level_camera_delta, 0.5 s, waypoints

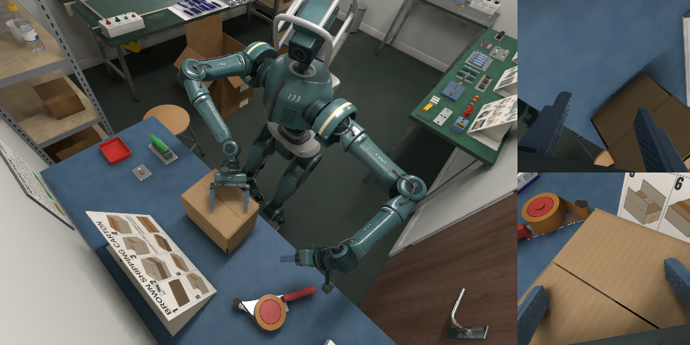R -13 816 402, 2 62 -78, -100 0 -3, 110. L 212 865 236, -53 83 18, -84 -53 -7, 60. Base. Camera 1019, 9 82 56, 99 -11 0

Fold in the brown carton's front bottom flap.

R499512501503501500500 L523517482527439496500
